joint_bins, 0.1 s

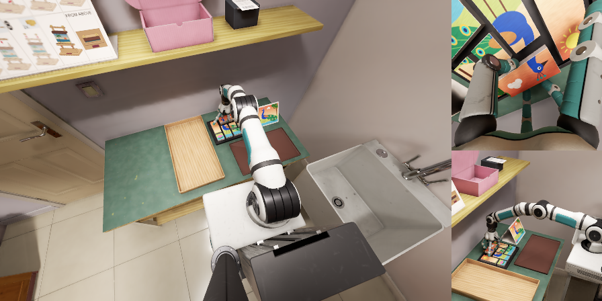R joints 4 80 43 0 56 -10, 780 -53 58, 2 0 -100, 99 10 2, 56, tips 0 -35 147, 110 -36 132, 21 29 147, -22 30 147, -109 -36 133. Torso joints 809. Base. Camera 9 168 938, 48 -14 -87, -27 -96 0

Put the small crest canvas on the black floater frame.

128 128 128 128 128 128 66 128 128 128 128 128 128 128 128 128 128 128 128 128 128 128 128 128 128 128
